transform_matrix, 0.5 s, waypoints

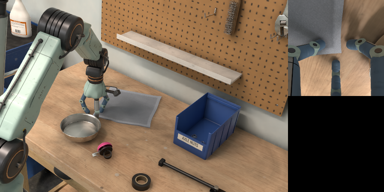R 232 478 896, 0 0 -100, -81 -59 0, 45, tips 0 -31 146, 26 15 146, -26 15 146. Camera 199 -786 1786, 15 83 -53, 99 -13 8
matrix: 0.592 -0.806 0.001 0.232 -0.806 -0.592 -0.004 0.478 0.003 0.001 -1.000 0.896; gripper: 0.045; thumb: 0.000 -0.031 0.146; index: 0.026 0.015 0.146; middle: -0.026 0.015 0.146

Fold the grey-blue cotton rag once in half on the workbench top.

matrix: 0.592 -0.806 -0.003 0.233 -0.806 -0.592 -0.007 0.477 0.004 0.006 -1.000 0.893; gripper: 0.046; thumb: 0.000 -0.031 0.147; index: 0.027 0.015 0.146; middle: -0.027 0.015 0.146
